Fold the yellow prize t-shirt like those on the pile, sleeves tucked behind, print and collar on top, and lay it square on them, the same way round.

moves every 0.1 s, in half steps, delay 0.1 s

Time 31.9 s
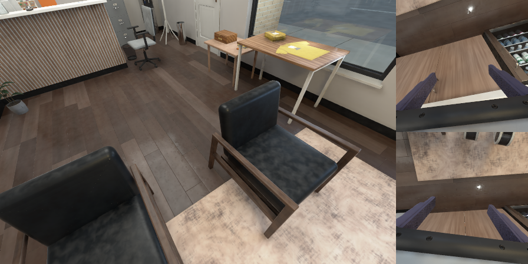C546 R248628077500600500533500405128e279587140 L262624001461591483541500409128e350572000

B550497432
B553496428
B555496425
R499500502 B557496423
L499500502 B559496421
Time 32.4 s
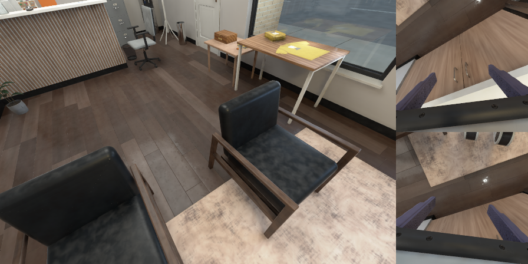C546 R221628112500600500504500400128e268587166 L212624035458591495513500401128e281572000

B560496419
B561495417
B561495416
B561495417
B561495418
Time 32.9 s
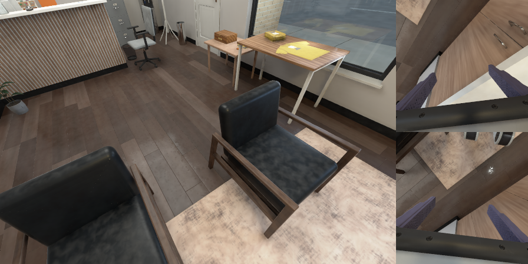C546 R205628151500600500475500403128e266587187 L175624080458591507484500401128e232572006

B560496419
B559496420
B557496422
B555496425
B553496429
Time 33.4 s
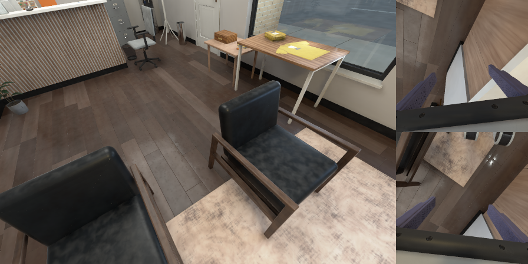C546 R201628198500600500447500415128e270587213 L151624138462591519455500411128e183572051

B550497432
B547497436
L501498498 B544498441
B540498447
B536499452
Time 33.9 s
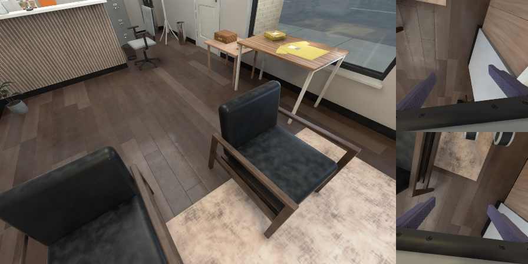C546 R210628238500600500426500433128e281587236 L146624195469591529432500427128e150571106

B531499457
B527499463
R499500497 L499500497 B522499470
B517500476
B512500483
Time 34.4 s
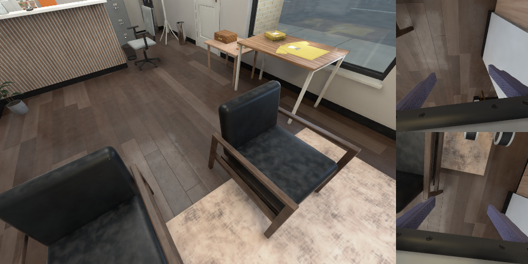C546 R219628257500600500417500444128e289587244 L149624224473591533422500437128e142572133

R498498499 L499498497 B508500490
hold
B504500499
B509500500
B516500500
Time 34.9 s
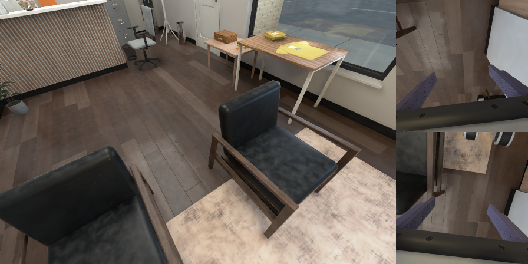C546 R220628261500600500415500447128e289587246 L150624229474591534421500439128e140572137

B523500500
B529500500
B534500500
L499502502 B539500500
B544500500
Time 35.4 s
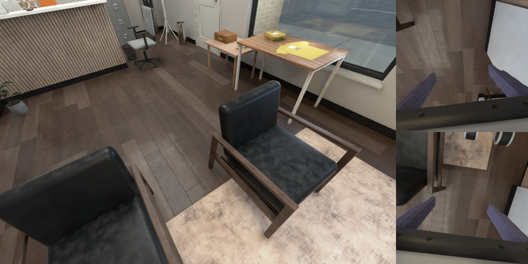C546 R212628274500600500415500447128e280587261 L141624242474591534421500439128e131572152

B549500501
B554500501
B558500500
B561500500
B564500500
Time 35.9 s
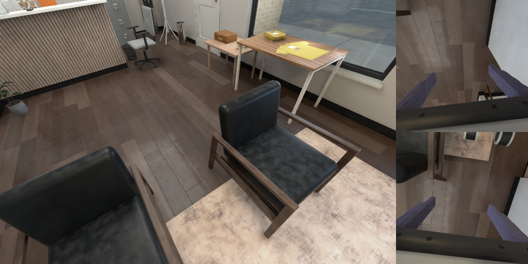C546 R196628299500600500416500446128e263587286 L126624267474591534421500439128e114572177

B567500500
B569500500
B570500501
B571500501
B572500500
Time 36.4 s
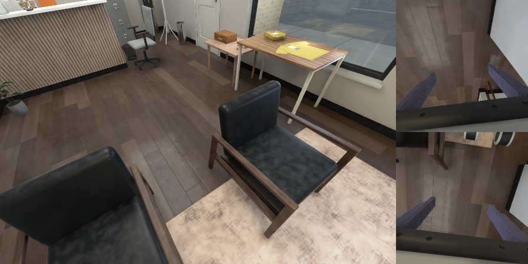C546 R176628330500600500416500446128e242587319 L105624298474591534421500439128e094572209

B573500500
B572500500
B570500500
B568500500
B567500501
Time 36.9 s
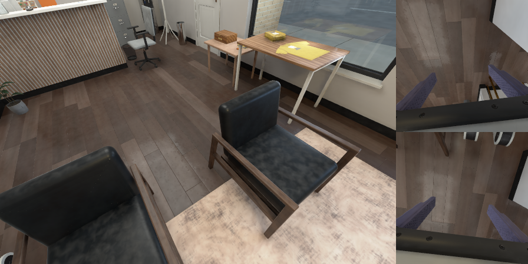C546 R155628364500600500416500446128e221587352 L084624332474591534421500439128e073572242

B564500501
B561500500
B557500500
B553500500
B548500500
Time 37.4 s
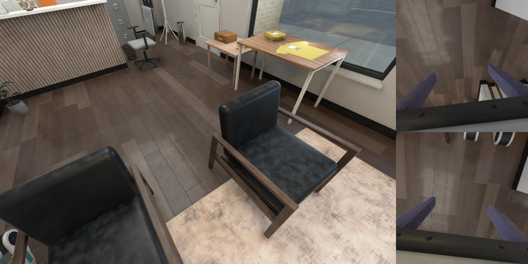C546 R136628392500600500416500446128e203587380 L066624360474591533421500439128e055572270

B543500500
B538500500
B533500500
B527500500
B521500500
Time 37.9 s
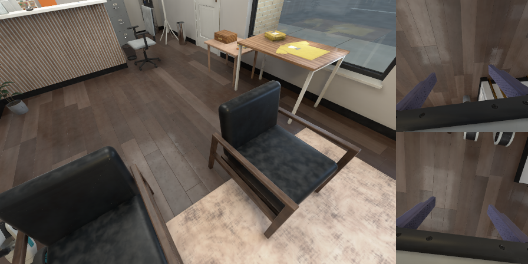C546 R124628410500600500416500446128e192587396 L054624378474591533421500439128e044572287

B515500500
B509500500
hold
B503500496
B508500490
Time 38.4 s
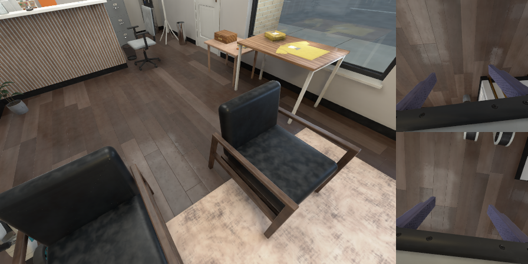C546 R122628415500600500416500446128e190587400 L051624383474591534421500439128e042572291

B514500483
B519500476
R502500501 B524500470
L502500501 B528499464
B533498458
